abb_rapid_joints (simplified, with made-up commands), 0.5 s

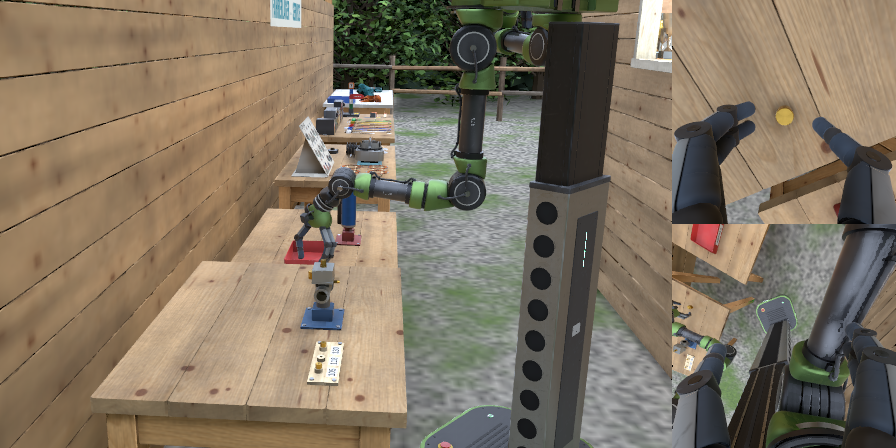R joints 32 88 137 -45 114 45, 248 -234 1581, 4 2 -100, -26 -97 -3, 126, tips 0 -75 146, 12 74 147, -12 74 147. L joints 36 -7 104 9 -57 147, 416 475 918, -4 21 -98, 99 17 -1, 63, tips 0 41 145, 12 -39 147, -12 -40 147. Torso joints 768. Base. Camera -970 1802 1544, 67 -69 -27, -71 -70 1
T_ROB_R: MoveAbsJ [31.9,87.7,137.0,-44.9,114.1,45.3], v10, fine, tool0;
T_ROB_R: g_MoveTo 126.1;
T_ROB_R: Set_thumb [0.0,-74.9,145.6];
T_ROB_R: Set_index [11.5,73.7,146.7];
T_ROB_R: Set_middle [-11.5,73.7,146.7];
T_ROB_L: MoveAbsJ [35.6,-6.9,103.9,9.1,-56.7,147.2], v10, fine, tool0;
T_ROB_L: g_MoveTo 63.2;
T_ROB_L: Set_thumb [0.0,40.8,145.1];
T_ROB_L: Set_index [11.5,-39.3,146.8];
T_ROB_L: Set_middle [-11.5,-39.7,146.6];
Set_torso [767.9];
Set_base [0.0,0.0,0.0];

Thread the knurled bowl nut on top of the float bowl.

T_ROB_L: MoveAbsJ [36.3,-6.9,102.3,11.6,-55.3,145.3], v20, fine, tool0;
T_ROB_L: g_MoveTo 63.7;
T_ROB_L: Set_thumb [0.0,40.7,145.1];
T_ROB_L: Set_index [11.5,-39.7,146.8];
T_ROB_L: Set_middle [-11.5,-40.0,146.6];
Set_base [0.0,-0.1,0.0];
